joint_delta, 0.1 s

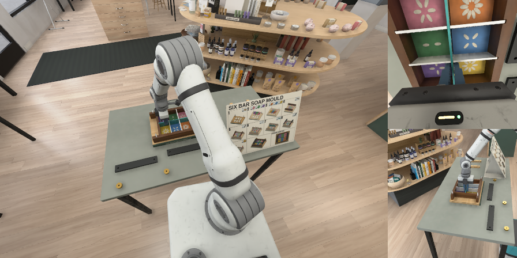R joints -21 43 99 0 38 106, 578 204 883, 0 0 -100, -100 -9 0, 8. Torso joints 540. Base. Camera -3 137 1563, 59 -11 -80, -18 -98 0

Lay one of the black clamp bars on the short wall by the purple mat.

R498468501500531502501 B500500500
